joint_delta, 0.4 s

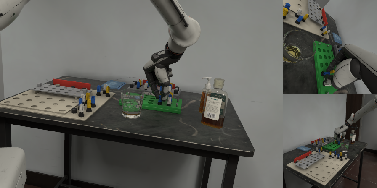R joints 51 46 73 34 52 -125, 622 -509 809, 13 -27 -96, 91 41 1, 2, tips 21 47 177, 23 79 179, 9 62 100, -14 58 88, -31 57 80. Torso joints 428. Base. Camera -288 -203 1078, 93 -24 -27, -22 -97 9

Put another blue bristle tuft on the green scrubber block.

R500501499499501501502t500498500i500502500m500500501r500500500l501500500 B500500500
